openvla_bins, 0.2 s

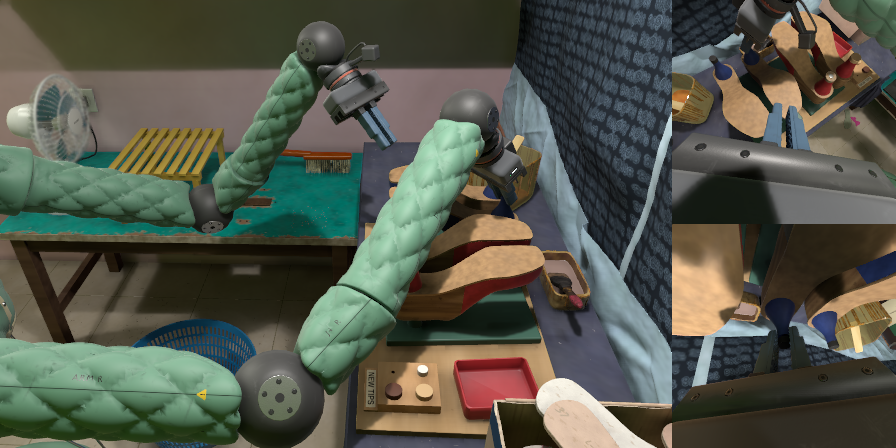R 303 -53 1020, 48 53 70, -53 -46 71, 16. L 91 -151 1028, 57 82 -2, -74 50 -46, 8. Base. Camera 699, -3 -83 -56

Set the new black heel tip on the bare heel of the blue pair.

128 124 125 128 128 128 1 128 128 128 128 128 128 20 128 128 128
